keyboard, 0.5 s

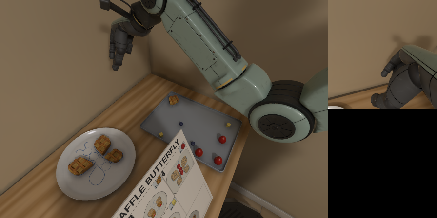R -157 287 475, -40 91 -15, -35 0 94, 29, tips 20 23 149, 20 90 150, 8 52 89, -13 48 79. Base. Camera 593, 1 74 67, 100 -2 0

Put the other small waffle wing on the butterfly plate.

> d35 r46 w113 i1 e26 l8 x1
